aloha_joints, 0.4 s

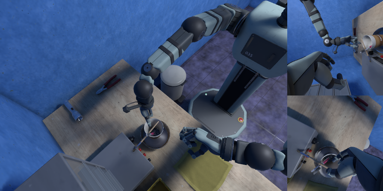R joints 117 1 -2 47 -24 -64 135, 672 -152 166, 31 66 -68, -28 -62 -73, 13, tips 13 21 105, 13 58 105, 6 37 62, -8 34 56. L joints 127 2 -4 58 -63 -7 -70, 675 27 318, 71 -36 -61, 22 93 -29, 21, tips 13 -16 91, 13 -63 92, 6 -37 62, -8 -34 55. Torso joints 768. Camera 810 54 896, -26 -39 -88, -72 69 -9
[2.219, 0.038, -0.066, 1.016, -1.098, -0.128, -1.227, 0.26, 0.013, -0.016, 0.091, 0.013, -0.063, 0.092, 0.006, -0.037, 0.062, -0.008, -0.034, 0.055, 2.045, 0.023, -0.038, 0.814, -0.427, -1.111, 2.360, 0.17, 0.013, 0.021, 0.105, 0.013, 0.058, 0.105, 0.006, 0.037, 0.062, -0.008, 0.034, 0.056, 0.768]

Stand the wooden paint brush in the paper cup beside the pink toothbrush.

[2.219, 0.038, -0.066, 1.016, -1.099, -0.128, -1.227, 0.27, 0.013, -0.016, 0.091, 0.014, -0.062, 0.092, 0.006, -0.037, 0.062, -0.008, -0.034, 0.055, 2.037, -0.012, -0.049, 0.850, -0.417, -1.046, 2.359, 0.16, 0.012, 0.021, 0.105, 0.013, 0.057, 0.105, 0.005, 0.037, 0.062, -0.008, 0.034, 0.056, 0.768]
